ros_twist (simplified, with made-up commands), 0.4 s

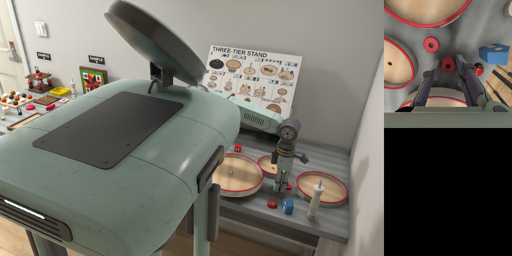R 570 -270 44, 1 0 -100, -96 -26 0, 34. Base. Camera -429 -346 816, 79 36 -49, 42 -91 1

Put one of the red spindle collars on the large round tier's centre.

twist: {linear: {x: -0.016, y: 0.118, z: 0.138}, angular: {x: 0.01, y: 0.01, z: 0.20}}
gripper: {position: 0.030}
cmd_vel: {linear: {x: 0.000, y: 0.000}, angular: {z: 0.000}}
